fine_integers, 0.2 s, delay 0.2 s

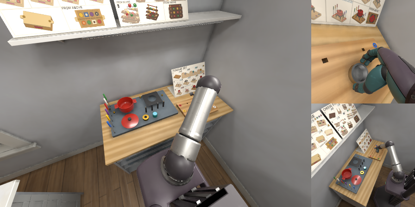R 457 -523 57, 0 0 -100, 60 -80 0, 60, tips 15 7 125, 24 82 126, 6 81 126, -10 41 56, -22 41 51. Base. Camera 14 120 832, 60 -26 -76, -39 -92 0
45683,-52306,5705,-29738,-9997,17,5967,1515,677,12465,2394,8160,12557,595,8129,12554,-1028,4145,5648,-2200,4112,5089,0,0,0

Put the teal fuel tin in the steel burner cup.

46710,-44588,9119,-29061,-11952,-31,7482,1513,196,12476,2385,9194,12544,592,9260,12550,-1023,4009,6360,-2099,3912,5589,-1,8,0
